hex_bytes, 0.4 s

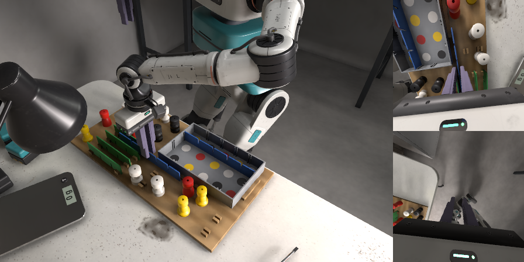R -265 459 1111, 0 100 0, 46 0 89, 24. L -142 616 577, 0 100 0, -65 0 -76, 13. Base. Camera 669, -1 68 73, 100 1 0

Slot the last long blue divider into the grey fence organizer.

800800800800800800D0D8087FB872800800800FFF800800800
